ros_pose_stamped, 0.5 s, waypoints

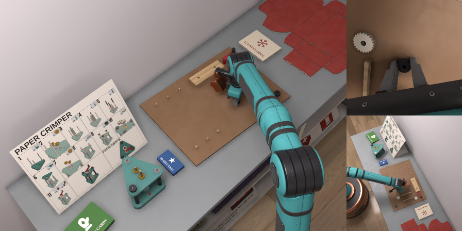R 748 -128 22, 0 0 -100, -71 70 0, 24. Camera -152 376 1403, 55 -14 -82, -34 -94 -7
pose: {position: {x: 0.7485, y: -0.1278, z: 0.0222}, orientation: {x: -0.384, y: 0.923, z: 0.000, w: 0.001}}
gripper: {position: 0.0241}

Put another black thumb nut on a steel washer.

pose: {position: {x: 0.7343, y: -0.1022, z: 0.0320}, orientation: {x: -0.431, y: 0.902, z: 0.002, w: 0.002}}
gripper: {position: 0.0231}
